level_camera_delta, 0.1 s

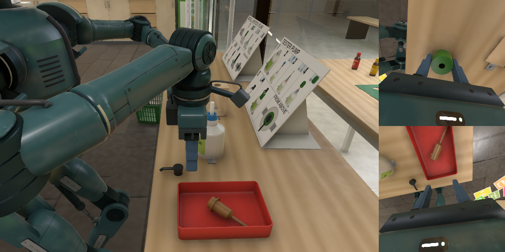R 5 316 431, 0 100 1, 3 1 -100, 52. L -23 478 893, 0 100 1, 99 0 13, 47. Base. Camera 1317, 0 50 87, 100 0 0

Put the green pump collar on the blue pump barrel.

R500500501500500500500 L500494500500500500489 B500500500
